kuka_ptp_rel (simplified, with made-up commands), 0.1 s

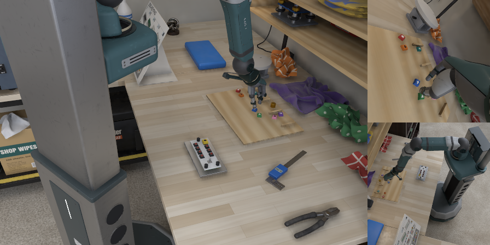R joints 18 83 80 -21 -17, 629 -175 51, -2 -18 -98, 100 -7 0, 11, tips 15 28 125, 15 66 125, 7 43 74. Torso joints 860. Base. Camera -430 -616 761, 64 49 -59, 62 -79 2

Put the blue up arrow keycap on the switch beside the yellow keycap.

PTP_REL {A1 -0.48, A2 1.44, A3 -1.81, A4 0.45, A5 0.13}
GRIP(17.5)
SET_thumb({thumb_x 0.1, thumb_y -2.6, thumb_z 0.0})
SET_index({index_x 0.0, index_y 2.1, index_z 0.0})
